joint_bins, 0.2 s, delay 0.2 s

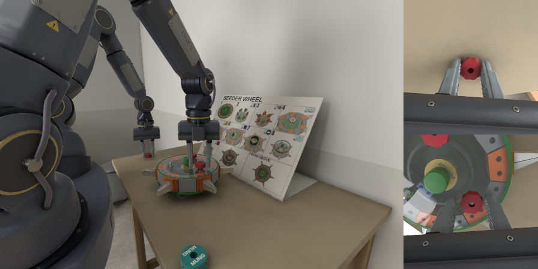R joints -47 42 -28 105 0 45 146, 415 -38 91, 0 0 -100, 86 -52 0, 38. L joints 4 27 -22 122 -19 26 71, 351 330 16, 0 0 -100, -98 22 0, 26. Torso joints 490. Base. Camera 175 -487 300, 47 85 -24, 87 -49 -2

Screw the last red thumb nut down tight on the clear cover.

149 124 155 128 103 130 58 89 128 128 128 128 128 128 128 0 129 128 128 128
